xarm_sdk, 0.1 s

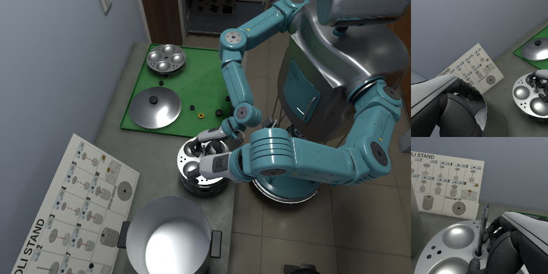R 587 129 129, 37 40 -84, 74 -67 0, 19, tips 16 23 107, 17 70 108, 7 43 71. L 604 301 368, -14 -3 -99, -88 45 11, 96, tips 15 12 123, 21 -106 124, 4 -106 125. Base. Camera 717 536 989, -17 -49 -86, -93 36 -2
right.set_servo_cartesian([587.5, 128.9, 128.9, 180.0, -33.1, 47.9])
right.set_gripper_position(165)
right.move_thumb(16.5, 23.0, 106.8)
right.move_index(17.1, 70.2, 108.1)
right.move_middle(6.7, 43.1, 70.5)
left.set_servo_cartesian([603.6, 300.8, 368.1, 173.7, -5.2, -116.6])
left.set_gripper_position(850)
left.move_thumb(15.2, 12.0, 123.1)
left.move_index(21.2, -105.6, 124.2)
left.move_middle(4.1, -106.2, 125.3)
base.move(0.0, 0.0, 0.0)

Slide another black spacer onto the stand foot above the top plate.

right.set_servo_cartesian([587.4, 128.9, 129.3, 180.0, -33.1, 47.9])
right.set_gripper_position(171)
right.move_thumb(16.5, 22.5, 106.8)
right.move_index(17.1, 70.4, 108.0)
right.move_middle(5.7, 43.5, 73.4)
left.set_servo_cartesian([603.7, 300.8, 368.0, 173.7, -5.2, -116.6])
base.move(0.0, -0.1, 0.0)
